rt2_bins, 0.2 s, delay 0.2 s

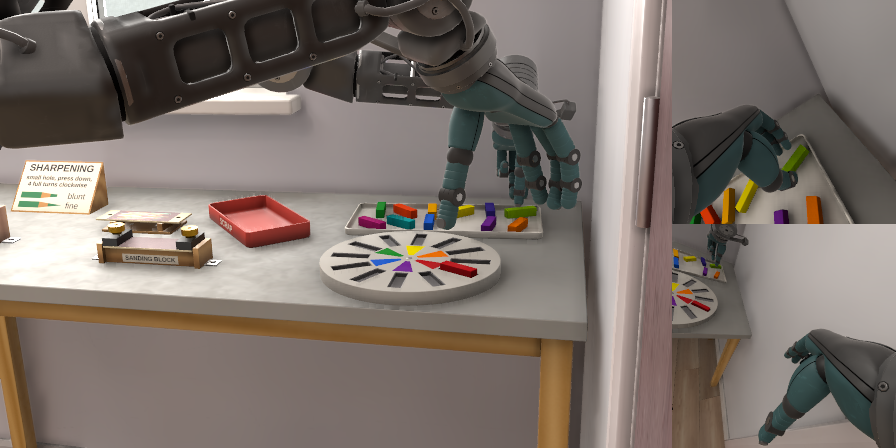R 301 -353 217, 0 -1 -100, 96 29 0, 96, tips 15 -12 123, 21 106 124, 4 106 125, -13 107 122. L 624 223 45, -1 0 -100, -44 -90 1, 32, tips 15 -23 124, 24 -70 126, 6 -71 126, -10 -40 66. Base. Camera -27 -1016 428, 25 92 -30, 96 -27 -4

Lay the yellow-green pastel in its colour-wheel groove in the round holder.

0 128 128 128 128 128 128 0 128 128 128 128 128 128 128 128 128 128 128 128 129 128 128 128 128 128 169 128 128 128 128 128 128 128 128 128 128 128 128 128 128 128
